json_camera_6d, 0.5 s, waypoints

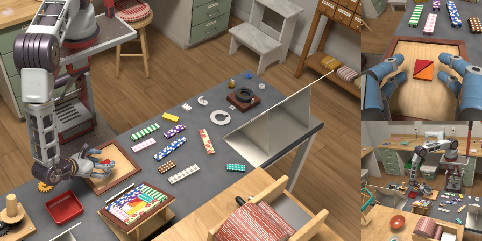R -288 153 1454, 53 -3 85, 74 50 -44, 58, tips 18 -37 147, 18 37 147, -18 37 147, -18 -37 147. Base. Camera 1200, 5 -70 -72
{"arm": {"position": [-0.288, 0.153, 1.454], "rotation": [0.413, -0.864, -0.287, 0.744, 0.502, -0.441], "gripper": 0.058, "thumb": [0.018, -0.037, 0.147], "index": [0.018, 0.037, 0.147], "middle": [-0.018, 0.037, 0.147], "ring": [-0.018, -0.037, 0.147]}, "base": [0.000, 0.000, 0.000]}

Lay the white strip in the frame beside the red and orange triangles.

{"arm": {"position": [-0.282, 0.139, 1.447], "rotation": [0.413, -0.864, -0.287, 0.744, 0.502, -0.441], "gripper": 0.060, "thumb": [0.018, -0.038, 0.147], "index": [0.018, 0.038, 0.147], "middle": [-0.018, 0.038, 0.147], "ring": [-0.018, -0.038, 0.147]}, "base": [0.000, 0.000, 0.000]}
